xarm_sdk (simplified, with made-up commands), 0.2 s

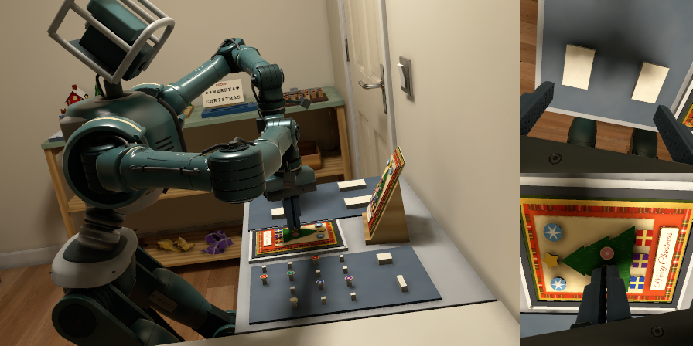R 388 -108 35, -1 2 -100, -97 -25 1, 4. L 375 116 122, -1 0 -100, 0 -100 0, 110. Base. Camera 388 -1293 535, -5 95 -30, 99 0 -15
right.set_servo_cartesian([387.5, -107.6, 35.5, 179.7, 1.2, -75.3])
right.set_gripper_position(29)
left.set_servo_cartesian([375.4, 115.7, 122.3, 180.0, 0.4, -0.1])
left.set_gripper_position(846)
base.move(0.0, 0.0, 0.0)

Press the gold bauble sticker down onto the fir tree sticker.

right.set_servo_cartesian([387.5, -107.6, 29.5, 179.7, 1.2, -75.2])
right.set_gripper_position(53)
left.set_servo_cartesian([375.4, 115.5, 122.2, 180.0, 0.4, -0.1])
base.move(-0.1, 0.2, 0.0)
